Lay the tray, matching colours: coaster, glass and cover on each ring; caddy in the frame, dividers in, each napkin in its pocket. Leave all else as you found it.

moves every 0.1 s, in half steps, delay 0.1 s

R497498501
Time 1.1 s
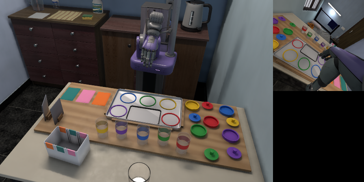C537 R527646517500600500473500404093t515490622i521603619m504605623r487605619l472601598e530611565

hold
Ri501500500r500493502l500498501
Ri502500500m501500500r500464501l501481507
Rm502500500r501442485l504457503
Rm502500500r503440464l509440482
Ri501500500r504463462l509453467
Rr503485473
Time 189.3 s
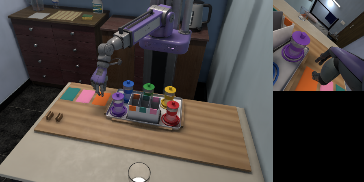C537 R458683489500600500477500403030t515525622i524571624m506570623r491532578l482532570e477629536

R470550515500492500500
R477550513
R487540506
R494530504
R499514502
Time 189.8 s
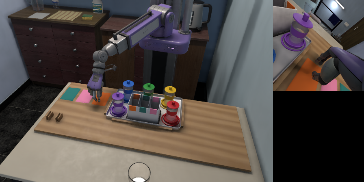C537 R453694491500600500480500402030t515525622i524571624m506570623r491532578l482532570e471638537

hold
hold
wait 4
R502500501
hold
hold
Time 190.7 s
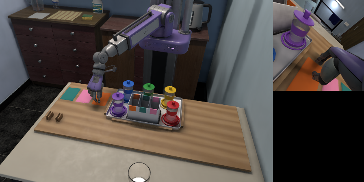C537 R453695491500600500480500402030t515525622i524571624m506570623r491532578l482532570e471639537

hold
R500508500
R500516500500498500500
R502518501
R502514501
R502508501
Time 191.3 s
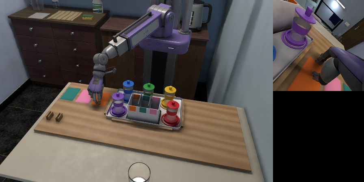C537 R453698491500600500481500402030t515525622i524571624m506570623r491532578l482532570e471641537

hold
R499502502i500500499
Rt500500501
Ri499499498
Ri499496499m500499500
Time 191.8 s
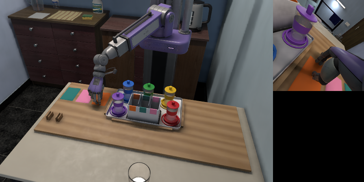C537 R454698491500600500481500402029t515526622i524570623m506570623r491532578l482532570e471642537

R500504500t500503500i500497500m500496500
R500506500t500505500i500499501
R500506500500498500500i500499501m500496500
Rt500502500i500497500m500496500
Rt500499500i500494500m500496500
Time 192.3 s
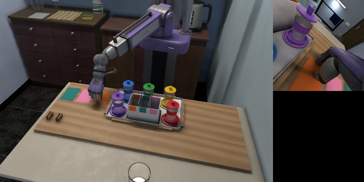C537 R454698491500600500482500402023t515528622i523566623m506565623r491532578l482532570e471642537

Ri500494499m500495500
Ri500495499m500496500
Rm500496500
Rm500496500
Rm500496500
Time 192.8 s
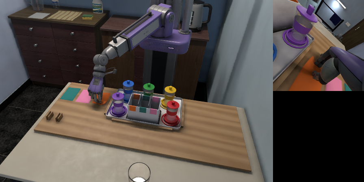C537 R454698491500600500482500402017t515527622i524560622m506558623r491532578l482532570e471642537

Rm500496500
Rm500496500
Rm500496500
Ri500505501m500496500
Rm500496500
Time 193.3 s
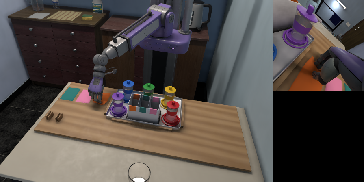C537 R454698491500600500482500402014t515527622i523560622m506552623r491532578l482532570e471642537

Rm500496500
Rt500504500i500501500m500500499
Rt501511497i500495499m500497498r500499497l500500499
Rt502518495i499492499m499494497r500499496l501499496
Rt502518494i499491498m499493497r500499496l502499496
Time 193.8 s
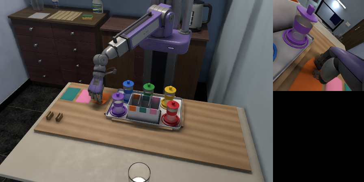C537 R454698491500600500482500402004t516535620i523560622m506548621r491531576l482532568e471642537

R499488502r500499496l502500496
R499470502t501512496i499496499m500493497r500499496l502500496
R499442502r500499496l501499496
R500418500i500497499m499492496r500499496l500499496
R508402496t499512496i500495499m497490496r500499496l500500497
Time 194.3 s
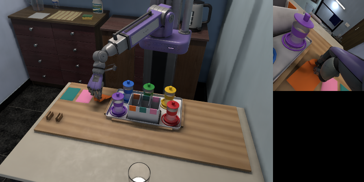C537 R453688491500600500482500402000t518539619i522554621m507548622r492529571l484530561e471633537

R518394491500502500500r500499496l500500497
R535396484499506502500t499513495r500499496
R551400475497512503500t499514495i499494498r500500496l500501498
R567412464496518505500r500500496
R577428454496520505500
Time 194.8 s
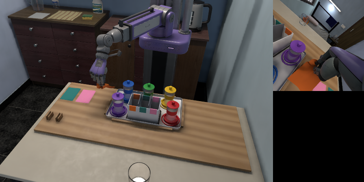C537 R463663486498600499474498403000t518540620i523554621m508548623r492529566l483531557e483613534

R569448458496526507500t499514494r500500497
R550468471494532506500
R534482482493534508500
R525488488492536510500
R523490489492538512500
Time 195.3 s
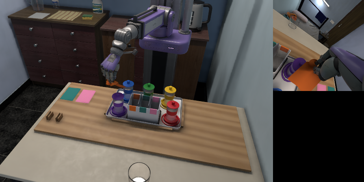C537 R475655478490599496450491414000t518540620i523554621m508548623r492529564l483531556e502608529

R522490491492540510500
R523490489492540510500
R525492489492540510500
R525492489492538510500
R524492491492538510500
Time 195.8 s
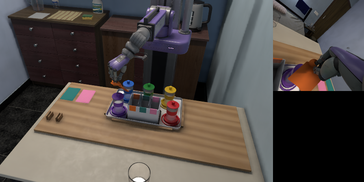C537 R481653475479598495425481437000t519540620i523554621m508548623r492529564l483531556e517610523

R524492491492538510500
R526492492494540511500
R527494490494540511500
R527494490494540511500
R527494490492538510500
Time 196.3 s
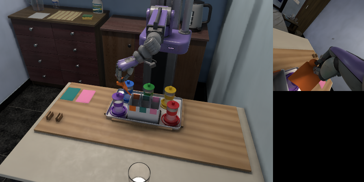C537 R487651473469595498411470467000t519540620i523554621m507548623r492528564l483531556e530612512

R524494491492538510500
R524494491494538511500
R525494489494538511500t499514494
R525494489495534509500
R520496490496530507500
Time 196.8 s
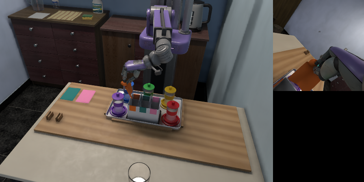C537 R494650470460592503408460499000t519540620i523554621m507547623r492528564l483531556e540614498

R517496493496526505500
R513498494496522505500
R508498496497518503500
R505498498499512504500
R502498501499508502500
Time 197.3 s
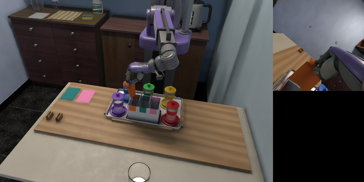C537 R497649468457590508411457516000t519540620i523554621m507547623r492528564l483531556e543616489

hold
R499498502
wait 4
R497498503
hold
hold
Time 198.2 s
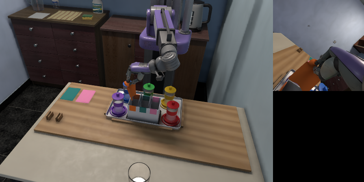C537 R497649468457590509412456518000t519540620i523554621m507547623r492528564l483531556e543616488

hold
R504508514
R509518524
R508526526
R506532521
R502538511
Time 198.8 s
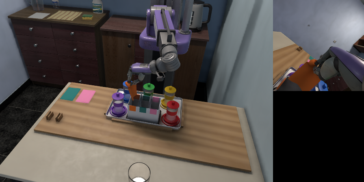C537 R499653472457590509412456518000t519540620i523554621m507547623r492528564l483531556e545620492

R503542503
R506542496
R511540493
R513540492
R513538492
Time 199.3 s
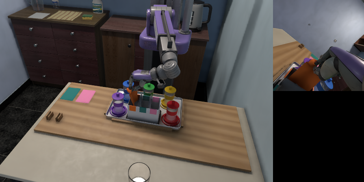C537 R501664472457590509412456518000t519540620i523554621m507547623r492528564l483531556e547629491

R510530495
R508524496
R504512499
hold
hold
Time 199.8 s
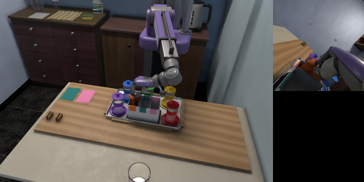C537 R503670470457590509412456518000t519540620i523554621m507547623r492528564l483531556e548633490

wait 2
R497496501t498508497i499499500m499498497r500501502l500500502
Rt497495500i500508501m500512500r500500503l500500508
Rt496486501i501515502m499521500r500501509l500499511
R499498502t496483502i501516501m499517500l500501510
Rt498489502i500509501m499512500
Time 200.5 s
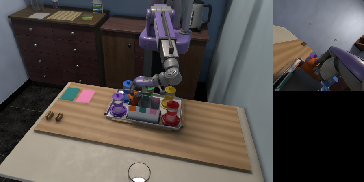C537 R503670470457590509412456518016t516532621i524565623m507562623r492529572l482531564e548633489

Ri500502500r499501503l500502504
Rt500499500r499501503
hold
R499496502r500501501l500500502
R499482502
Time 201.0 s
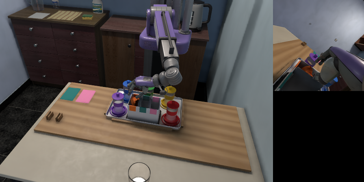C537 R503670470457590509412456518028t515526622i524570623m506570623r491531578l482532570e548633489

R494464504
R471458511500498500500
R447464520501496498500
R446480522501484496500
R458494517504472493500
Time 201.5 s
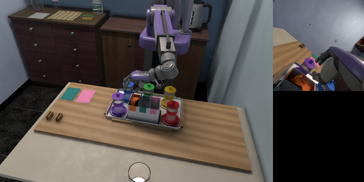C537 R495662473458591508410458513029t515526622i524570623m506570623r491532578l482532570e542626494

R465502516505464491500
R463504515506462489500
R454506518506462489500
R444510521506460489500
R439512524505462491500
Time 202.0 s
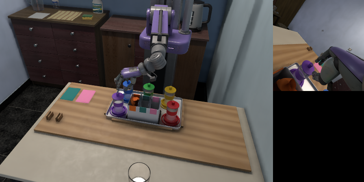C537 R485664476466594500408466481029t515526622i524570623m506570623r491532578l482532570e530624510

R437514525505462491500
R434516526506462489500
R432520525506462489500
R435522524506462489500
R435524524508462490500
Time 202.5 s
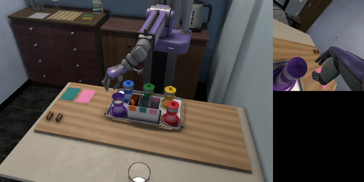C537 R469669482475597496417477450029t515526622i524570623m506570623r491532578l482532570e511624525

R435526524506462489500
R433528524506462489500
R433530524505462491500
R435532524505462491500
R435534524506462489500
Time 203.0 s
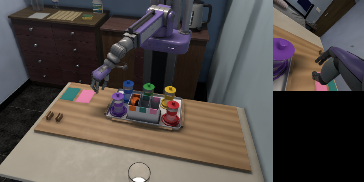C537 R453677488485599495437487424029t515526622i524570623m506570623r491532578l482532571e489627534

R435534522508462490500
R440532520507462492500
R447530518505462491500
R459526516506464489500
R466520512506464489500
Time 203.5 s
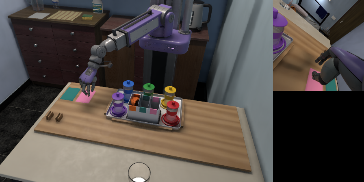C537 R439685492495600497464496407029t515526622i524570623m506570623r491532578l482532571e465632539

R471518509505470491500
R469520511504476495500
R466526514503486497500
R466528514
R473528510
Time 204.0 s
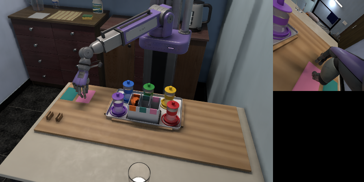C537 R431691495500600500481500402029t515526622i524570623m506570623r491532578l482532571e451636539

R485522506
R493512502
R497502501
hold
hold
hold
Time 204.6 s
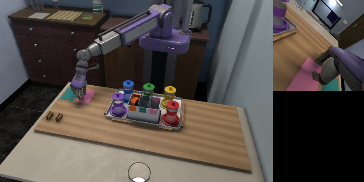C537 R429694496500600500480500402029t515526622i524570623m506570623r491532578l482532571e449639539

hold
R502498501
R503498499
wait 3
R501508503
R503518503500498500500
R502520501
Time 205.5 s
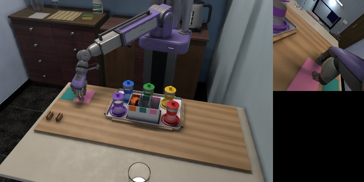C537 R429696496500600500481500402029t515526622i524570623m506570623r491532578l482532571e450640539

R502516501
R502508501
hold
hold
R500504500t500501500i500495499m500499500
Rt500504500i500491499m500495500
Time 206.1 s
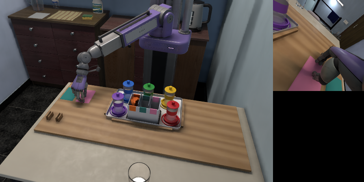C537 R429698496500600500481500402029t515526622i524570623m506570623r491532578l482532571e450642539

Ri500493499
Rm500496500
Rt500504500i500497499m500496500
Ri500498500m500496500
Rt500504500i500499500m500496500
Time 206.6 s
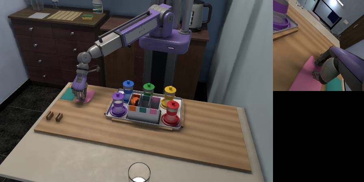C537 R429698496500600500481500402018t515529622i524560622m506564623r491532578l482532571e450642539

Rt500504500m500496500
Rt500505500i500499500m500496500
Rm500496500
Rt500505500m500496500
Rt500505500i500497499m500496500
